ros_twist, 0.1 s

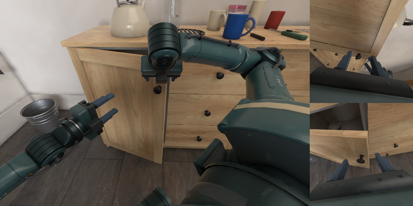R 392 -366 742, 50 -49 -71, -69 -72 1, 80. L 457 -196 676, 26 -97 -1, 0 -1 100, 56. Camera 92 -59 962, 58 -54 -61, -68 -73 0

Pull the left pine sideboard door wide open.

right_twist: {linear: {x: -0.053, y: -0.102, z: 0.183}, angular: {x: -0.01, y: -0.08, z: 0.30}}
right_gripper: {position: 0.080}
left_twist: {linear: {x: -0.084, y: -0.112, z: -0.005}, angular: {x: 0.00, y: 0.00, z: 0.00}}
left_gripper: {position: 0.056}
